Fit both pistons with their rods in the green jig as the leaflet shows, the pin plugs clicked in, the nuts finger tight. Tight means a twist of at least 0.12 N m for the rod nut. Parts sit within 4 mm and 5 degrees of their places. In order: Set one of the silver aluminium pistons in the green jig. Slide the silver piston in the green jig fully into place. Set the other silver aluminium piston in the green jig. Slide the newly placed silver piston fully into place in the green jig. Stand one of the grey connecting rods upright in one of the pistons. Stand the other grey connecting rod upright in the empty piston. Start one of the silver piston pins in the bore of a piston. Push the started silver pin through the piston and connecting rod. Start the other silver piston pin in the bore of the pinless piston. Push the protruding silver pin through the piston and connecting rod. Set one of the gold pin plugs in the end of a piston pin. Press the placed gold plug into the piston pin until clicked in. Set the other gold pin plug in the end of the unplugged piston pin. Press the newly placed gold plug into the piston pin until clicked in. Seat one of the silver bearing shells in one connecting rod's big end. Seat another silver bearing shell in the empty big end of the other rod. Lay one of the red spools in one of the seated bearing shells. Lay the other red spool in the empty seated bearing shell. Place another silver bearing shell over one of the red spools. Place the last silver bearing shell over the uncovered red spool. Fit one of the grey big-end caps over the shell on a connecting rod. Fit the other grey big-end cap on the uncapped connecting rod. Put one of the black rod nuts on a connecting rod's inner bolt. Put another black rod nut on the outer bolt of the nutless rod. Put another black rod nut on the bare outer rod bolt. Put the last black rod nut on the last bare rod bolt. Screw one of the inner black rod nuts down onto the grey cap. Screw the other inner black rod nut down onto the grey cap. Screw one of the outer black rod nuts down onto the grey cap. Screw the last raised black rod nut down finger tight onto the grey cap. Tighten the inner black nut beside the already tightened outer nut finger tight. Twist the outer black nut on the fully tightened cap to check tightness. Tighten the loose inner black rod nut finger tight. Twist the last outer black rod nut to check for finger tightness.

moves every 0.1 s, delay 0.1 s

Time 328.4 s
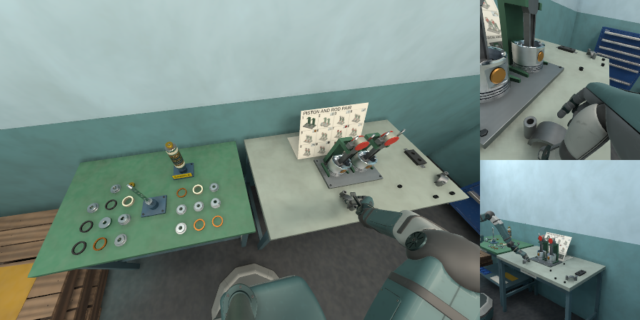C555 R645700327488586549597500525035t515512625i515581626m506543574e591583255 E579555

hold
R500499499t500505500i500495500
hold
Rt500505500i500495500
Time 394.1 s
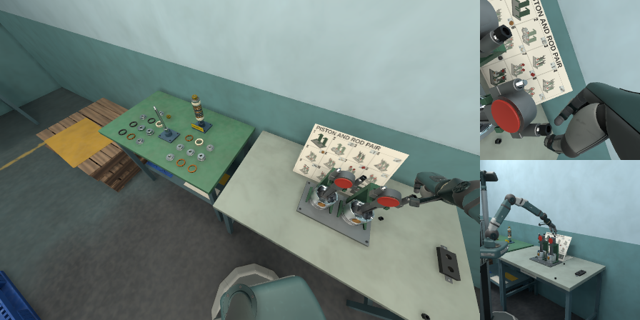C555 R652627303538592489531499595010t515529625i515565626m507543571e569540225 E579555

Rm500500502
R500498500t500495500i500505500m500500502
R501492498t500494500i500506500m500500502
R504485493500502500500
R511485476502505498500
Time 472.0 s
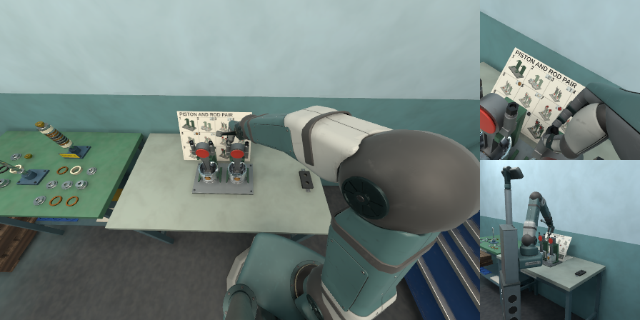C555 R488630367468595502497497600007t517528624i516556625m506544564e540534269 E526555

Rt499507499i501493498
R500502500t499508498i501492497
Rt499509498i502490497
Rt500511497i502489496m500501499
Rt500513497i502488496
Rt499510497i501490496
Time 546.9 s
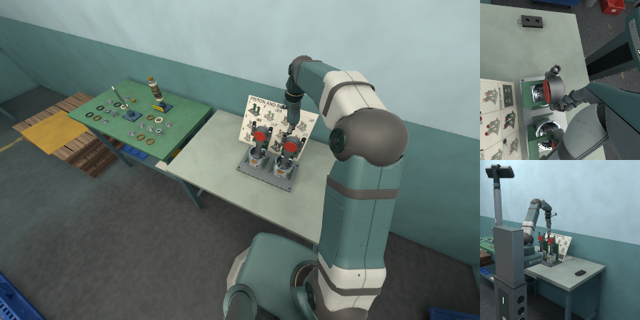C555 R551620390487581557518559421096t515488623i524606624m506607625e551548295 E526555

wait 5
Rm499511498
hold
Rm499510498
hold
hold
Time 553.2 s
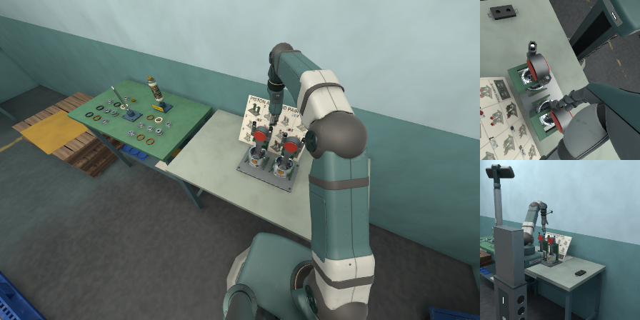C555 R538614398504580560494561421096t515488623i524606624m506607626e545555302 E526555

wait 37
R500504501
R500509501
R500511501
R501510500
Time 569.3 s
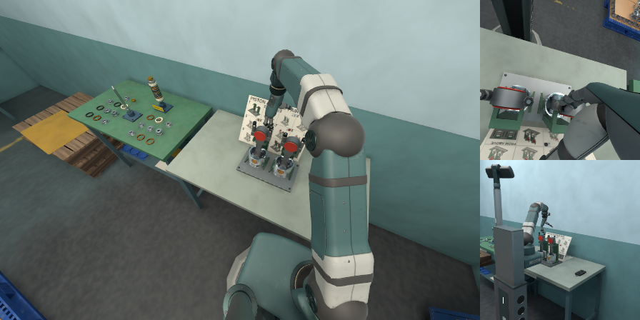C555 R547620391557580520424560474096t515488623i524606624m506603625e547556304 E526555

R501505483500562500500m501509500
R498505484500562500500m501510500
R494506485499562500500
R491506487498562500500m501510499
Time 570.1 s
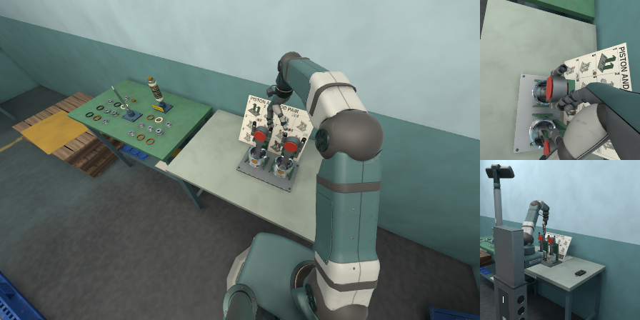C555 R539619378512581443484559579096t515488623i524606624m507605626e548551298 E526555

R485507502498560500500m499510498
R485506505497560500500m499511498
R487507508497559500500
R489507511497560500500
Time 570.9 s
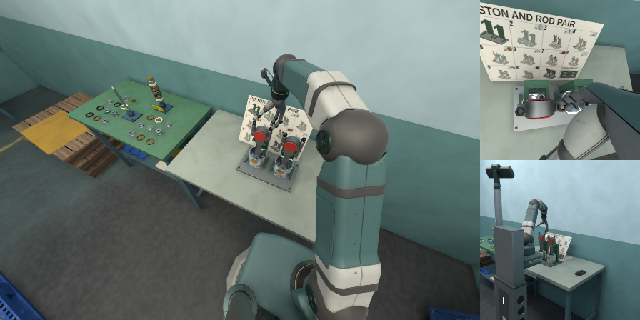C555 R527619387440580493579560511096t515488623i524606624m507607625e546550297 E526555

R503508517499560500500
R506508516499560500500
R509508514500561500500
R512508512501562500500m499509499
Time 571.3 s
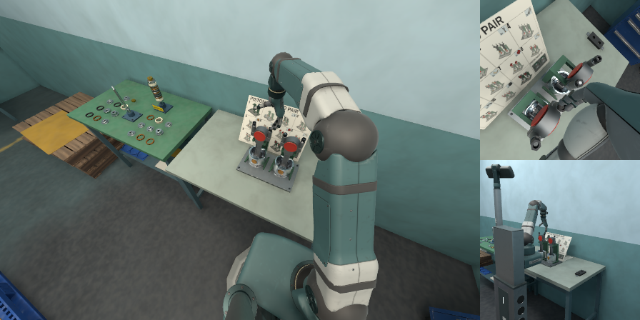C555 R530619395454580538561560448096t515488623i524606624m506607625e545553300 E526555

R510508509501549500500
R505508506501526500500
hold
hold
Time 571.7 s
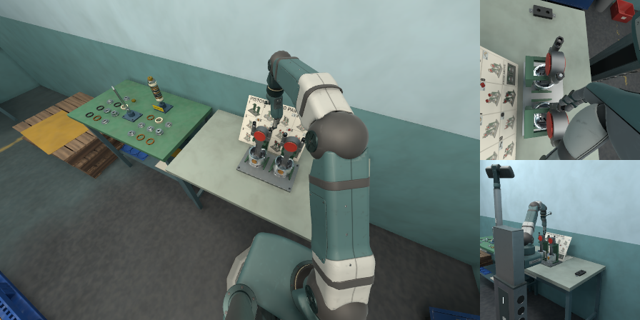C555 R534620398481581556526559424096t515488623i524606624m506606625e545555302 E526555

hold
hold
Rm500510499
hold
hold
hold
hold
hold
hold
hold
hold
hold
hold
hold
hold
hold
hold
hold
hold
Rm500510499
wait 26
R499501502
R498496500502497500500m501510499
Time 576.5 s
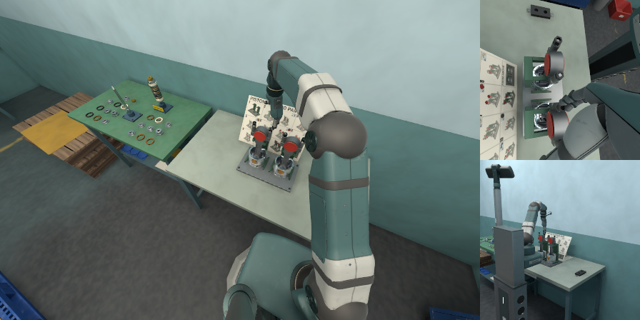C555 R534619398481581556526559424096t515488623i524606624m506607626e545555302 E526555

R493496497502477500500
R489497492501456500500m500506498
R488499489501444500500m500501499
R490500488501441500500m499493500
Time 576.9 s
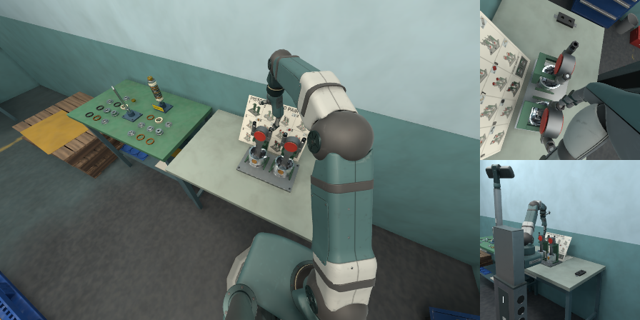C555 R529618395455580540559560446096t515488623i524606624m507615624e545552298 E526555

R493500486500441500500m499492501
R495500484500441500500m500493501
R499500484500441500500
R502500484500442500500
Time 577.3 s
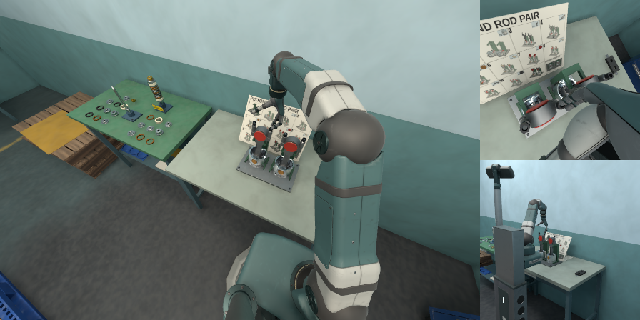C555 R527618387440580494579560508096t515488623i524606624m507607625e546549296 E526555

R506500485500442500500
R509500486500442500500
R512500488500442500500
R513500490500441500500
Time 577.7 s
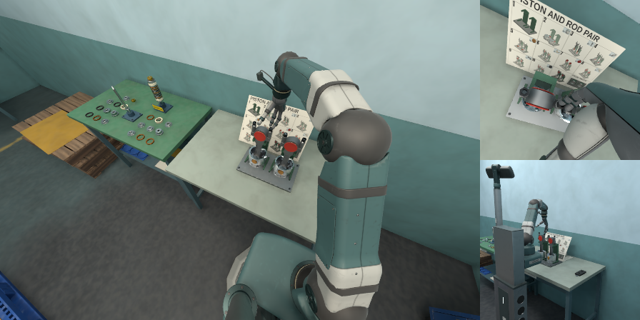C555 R531618379463580453549560563096t515488623i524606624m507607625e547549296 E526555

R515500493500441500500
R516500496500441500500
R516500500500442500500
R516501503500441500500
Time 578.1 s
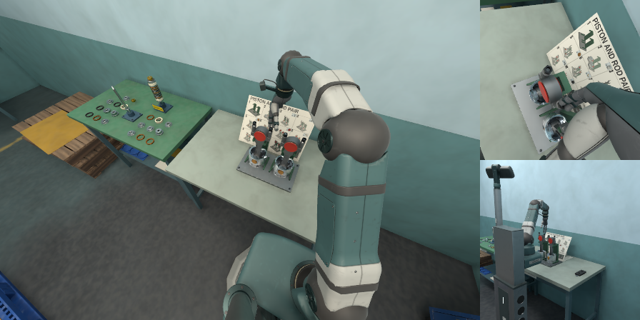C555 R539618377510580441486560579096t515488623i524606624m507607625e548550297 E526555

R515500507500440500500
R514500510500440500500
R511500512500440500500
R509500514500440500500
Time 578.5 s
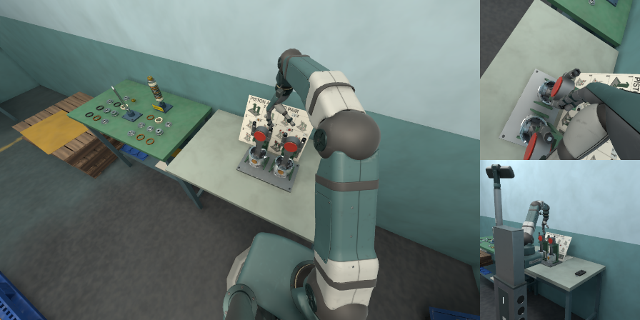C555 R546618382551580469432560542096t515488623i524606624m507607625e548553300 E526555

R505500516500439500500
R502500517500439500500
R498500516500439500500
R495500516500439500500
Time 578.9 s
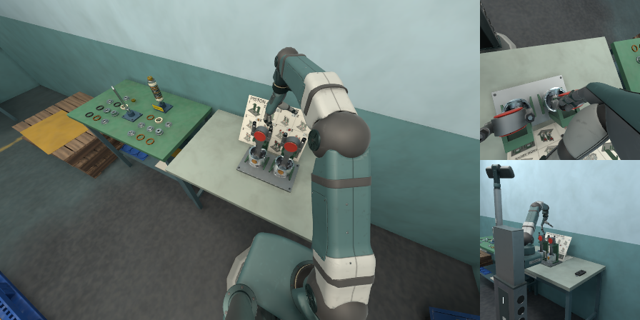C555 R547618390557580518424560476096t515488623i524606624m507607625e547556303 E526555

R491500514500439500500
R488501512500439500500
R486502509500438500500
R486504507500443500500
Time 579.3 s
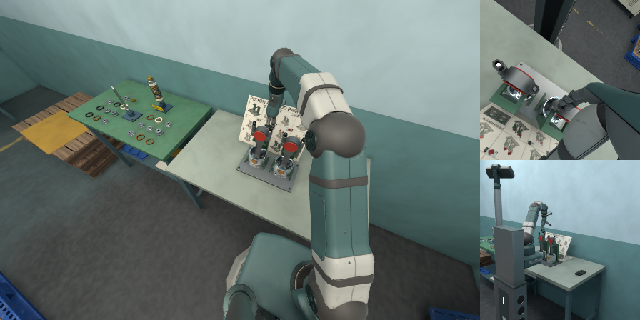C555 R541618397523580556469560427096t515488623i524606624m507607625e545556302 E526555

R490507503500463500500
R497509501500489500500
R506507499500521500500
R512506498500546500500m499503500
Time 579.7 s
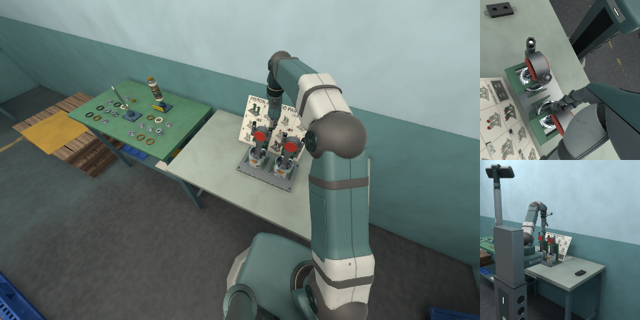C555 R539620398511580559485560421096t515488623i524606624m507603625e545555303 E526555

R515505495501559500500m499505500
R515505492501563500500
R513505489501563500500m500507500
R510505487500563500500m501508500
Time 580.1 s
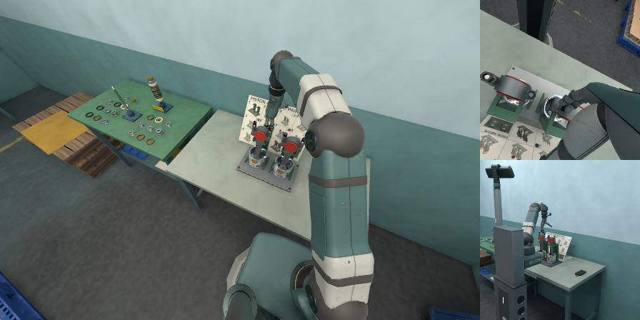C555 R546620393551580532432560458096t515488623i524606624m505602625e546557304 E526555

R506505485500563500500m501509500
R503505483500563500500m501509500
R500505483500562500500m501510500
R497506484499562500500m502510500
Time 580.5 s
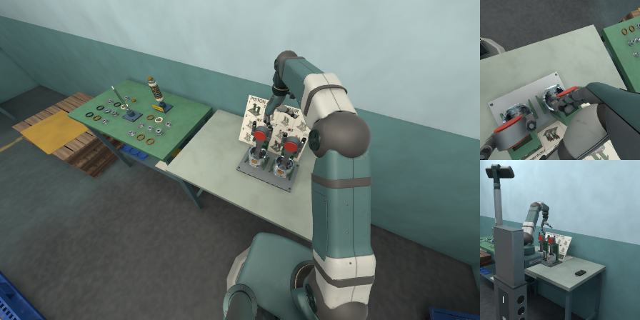C555 R547620385557580483424560525096t515488623i524606624m505604625e547555302 E526555

R493506486499562500500
R490507488498562500500m502509499
R488507491498561501500
R486507493498561501500
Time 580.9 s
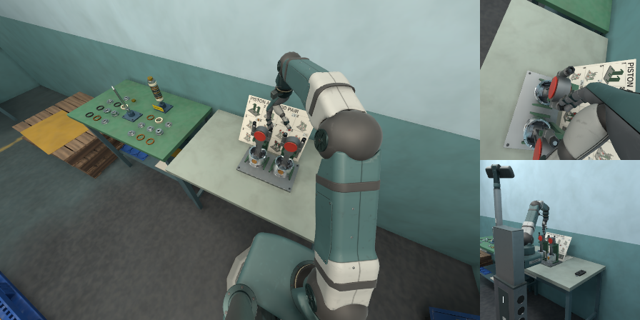C555 R541620379524581447468558575096t515488623i524606624m508605626e548551299 E526555

R485507497497561501500m499509499
R485506500497560501500m499510498
R485507504497560501500
R486507506497560501500m498510498
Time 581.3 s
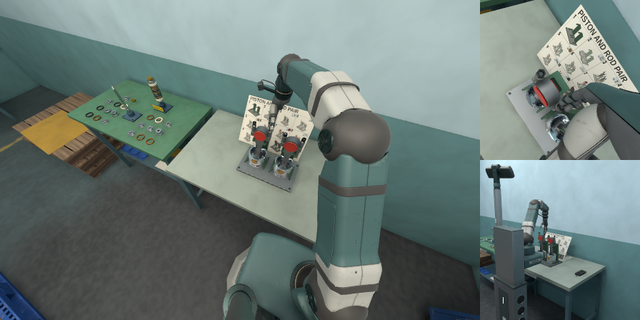C555 R533620379475581447532558575096t515488623i524606624m507606625e548549296 E526555

R488507509497560501500
R489507512497560501500
R492507514497559500500
R495507515497560500500
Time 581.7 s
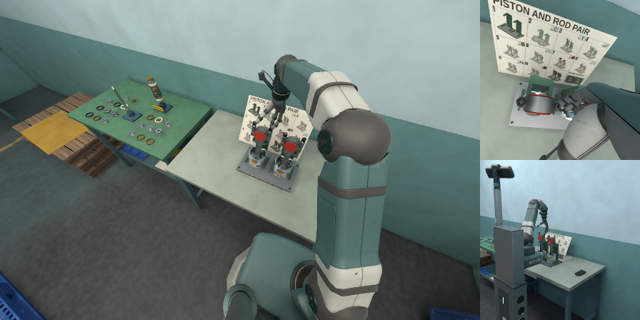C555 R528620384445580476572560535096t515488623i524606624m507606625e547549296 E526555

R498507516498560500500
R501508516499560500500m498509499
R505508516499561500500
R507508515499561500500
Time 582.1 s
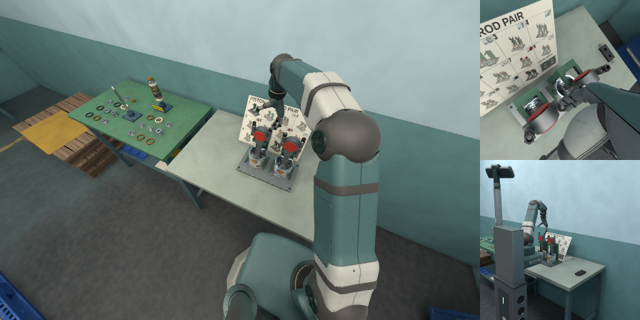C555 R529620394447580529570560462096t515488623i524606624m507606625e545551299 E526555

R510508513500561500500m498510499
R511507511501557500500
R508507507501538500500
R503507505501517500500
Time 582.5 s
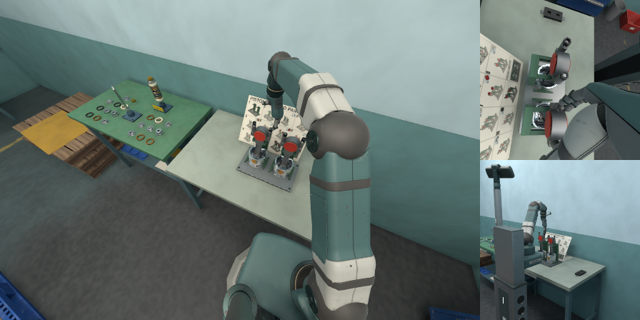C555 R534620398479581555528559425096t515488623i524606624m506607625e545554302 E526555

hold
hold
R499508502m499509499
hold
hold
hold
Rm500510499
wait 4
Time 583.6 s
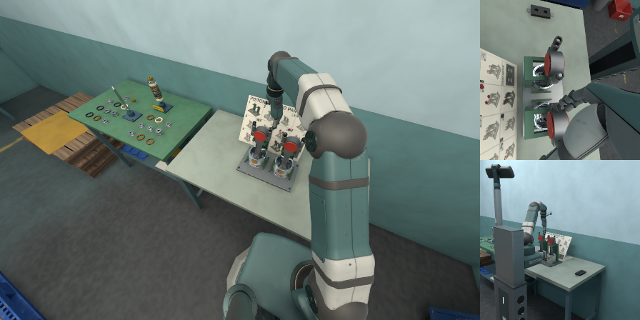C555 R534620398481581556526559423096t515488623i524606624m506607625e545555302 E526555

hold
hold
hold
hold
Rm499510498
hold
hold
R499507503
hold
hold
hold
hold
hold
hold
hold
hold
Rm500509499
hold
hold
hold
Rm499509500
hold
hold
hold
hold
Rm499509498
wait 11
R499502501
R498496499502497500500
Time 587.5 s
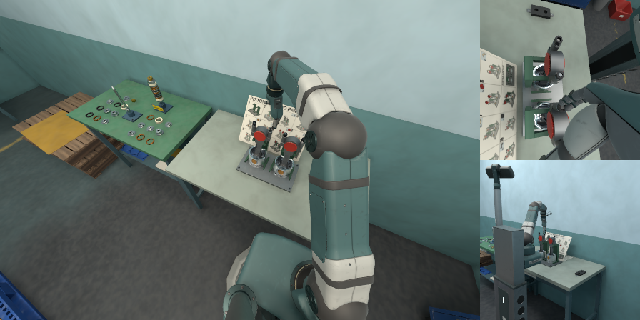C555 R534620398481581556526559423096t515488623i524606624m506607625e545555302 E526555

R493496495502477500500
R488497492501456500500
R488499489501444500500m500497500
R489500488500441500500m501493501
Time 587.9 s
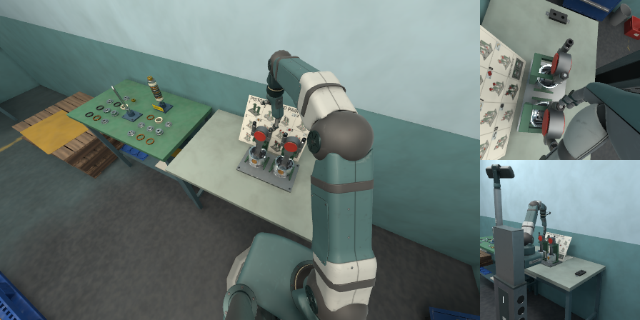C555 R530618395460580544553560440096t515488623i524606624m506615624e545551298 E526555

R493500486500441500500m501492501
R496500484500441500500
R499500484500441500500
R502500484500442500500
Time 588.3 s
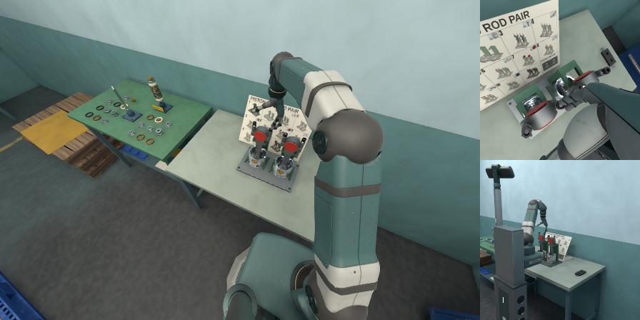C555 R527618387440580500580560500096t515488623i524606624m507607625e546549296 E526555

R506500485500442500500
R509500486500442500500
R511500488500442500500
R513500490500442500500
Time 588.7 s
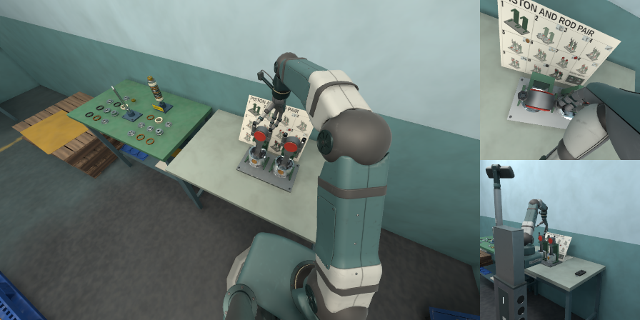C555 R530618380459580456555560558096t515488623i524606624m507607625e547549296 E526555

R515500493500442500500
R516500496500441500500
R517500500500441500500
R516500503500441500500
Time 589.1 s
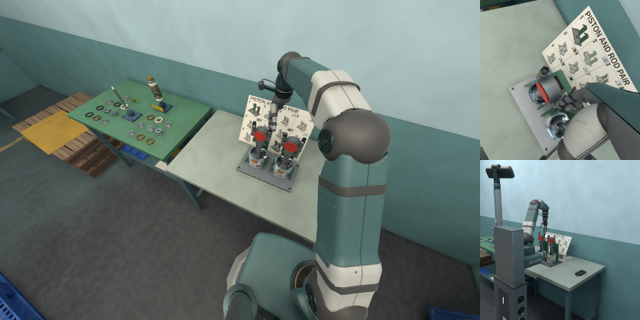C555 R538618377504580440494560580096t515488623i524606624m507607625e548550297 E526555

R515500507500441500500
R514500510500440500500
R511501513500440500500
R509500514500439500500
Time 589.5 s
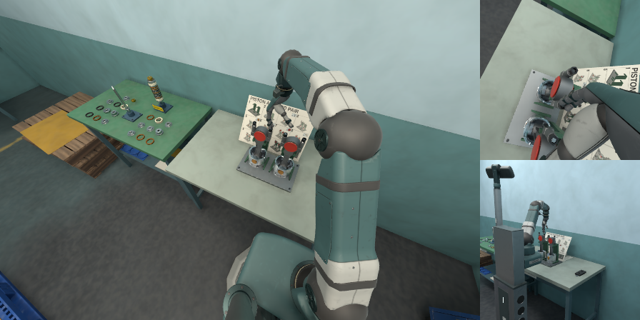C555 R545618381547580463437560550096t515488623i524606624m507607625e548553300 E526555

R505500515500439500500
R502500516500439500500
R498501517500439500500
R495500516500438500500
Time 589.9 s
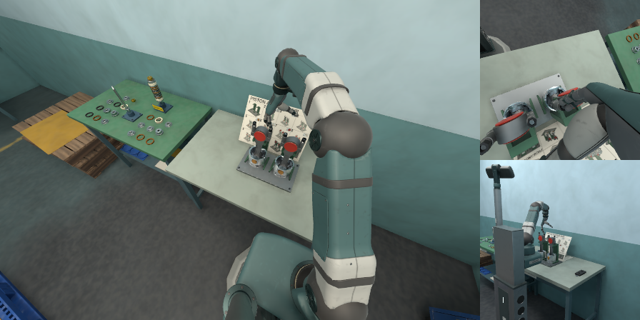C555 R547619389559580512422560485096t515488623i524606624m507607625e547556303 E526555

R491500514500438500500
R488500512500439500500
R485502509500439500500
R485505507500443500500
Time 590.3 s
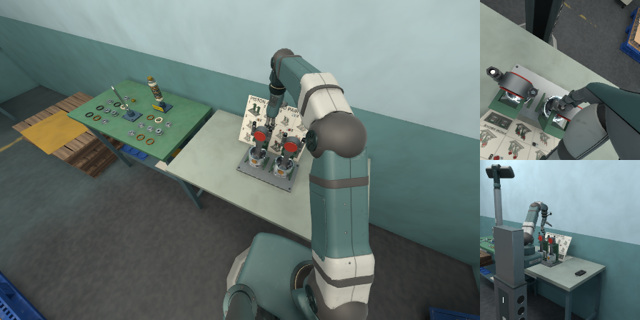C555 R542619396529580553461560430096t515488623i524606624m507607625e545555302 E526555

R490507503500462500500
R497509501500489500500
R506508499500521500500
R513507498500546500500m500504500
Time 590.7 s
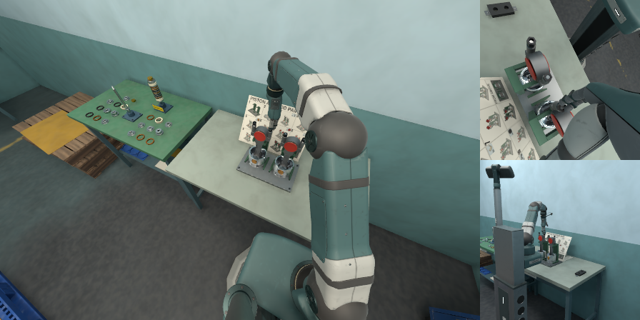C555 R538621398507580560491560420096t515488623i524606624m507602625e545555302 E526555

R516506496501560500500m500506500
R516506493501563500500m501508500
R513505489501563500500m501509500
R510506486500562500500m501510500
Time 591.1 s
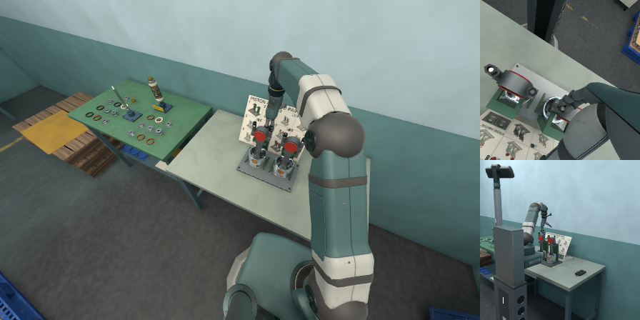C555 R545621394548580537437560451096t515488623i524606624m505601625e546556304 E526555

R506506485500562500500m502511500
R504506484500563500500m502512500
R500506484500563500500m502513500
R497506484499562500500m501514499
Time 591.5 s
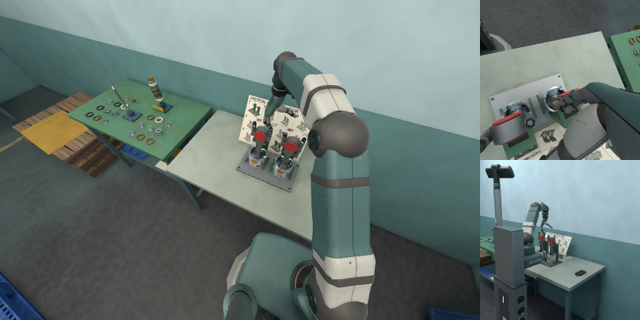C555 R547620386559580489422560517096t515488623i524606624m506602626e547554302 E526555

R493507486498561500500
R490508488498561500500m501514498
R488508491498561500500
R486508494498561501500m500514497
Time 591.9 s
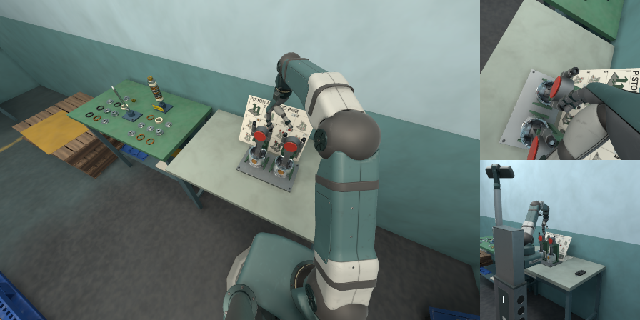C555 R542620379530581450460558571096t515488623i524606624m507604626e548551299 E526555

R485508497497561501500m500514497
R484508500497560501500m499515497
R485508504497560501500
R486508507497560501500
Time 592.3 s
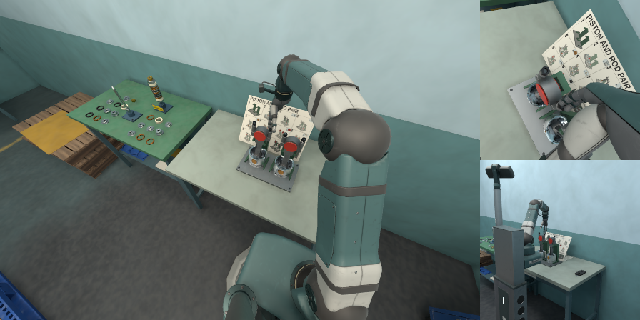C555 R534620379481582445524558578096t515488623i524606624m507606625e548549296 E526555

R488508510496560501500
R489508512496560501500m499514498
R492509514497559501500
R494509515497560500500m498514498
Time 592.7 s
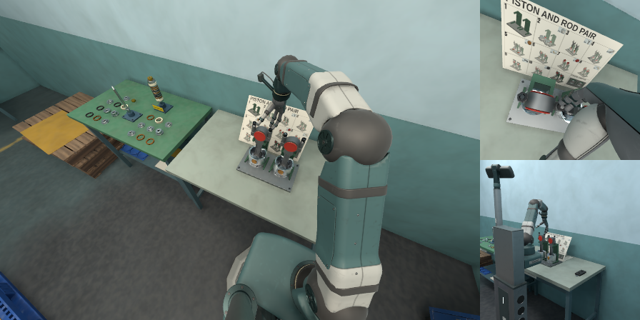C555 R528620384445580476572560535096t515488623i524606624m507607625e546549296 E526555

R498509516498560500500
R501510517498561500500
R505510516499561500500
R506510514499557500500m498513497
